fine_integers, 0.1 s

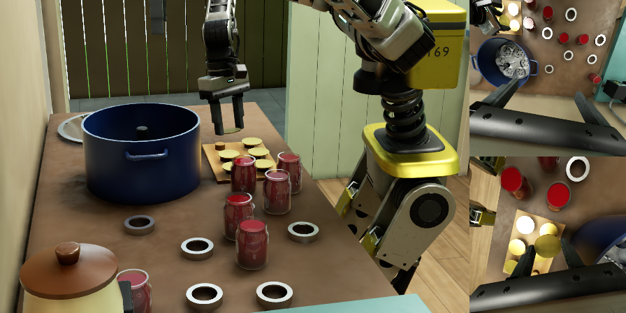R 350 -32 120, -11 13 -99, 77 63 -1, 50. L 485 199 405, 0 0 -100, 0 100 0, 110. Base. Camera 413 1402 637, -5 -92 -38, -100 5 0
35036,-3180,11961,-12793,-26956,-986,5040,48495,19930,40529,-23,31413,8,11000,0,0,0

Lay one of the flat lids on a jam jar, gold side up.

33911,2464,12217,-13341,-27781,-411,4555,48471,19921,40533,-23,31410,-4,11000,-12,0,-1
